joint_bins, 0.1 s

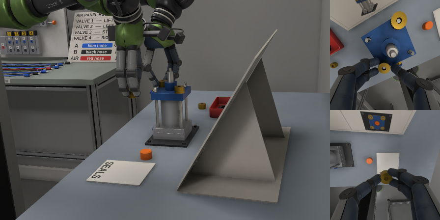R joints 6 10 94 37 -107 89, 519 -214 183, 1 -7 -100, 9 -99 7, 11, tips 0 -15 144, 12 14 145, -12 13 145. L joints -16 16 79 39 -105 79, 506 28 148, 0 0 -100, -57 -82 -1, 23, tips 0 21 145, 12 -20 147, -12 -20 146. Torso joints 839. Base. Camera 836 -1016 387, -29 92 -28, 96 28 -5

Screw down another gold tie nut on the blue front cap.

128 128 128 128 128 128 0 128 128 128 128 128 128 128 128 128 127 128 129 125 130 131 47 128 128 128 128 128 128 128 128 128 128 128 128 128
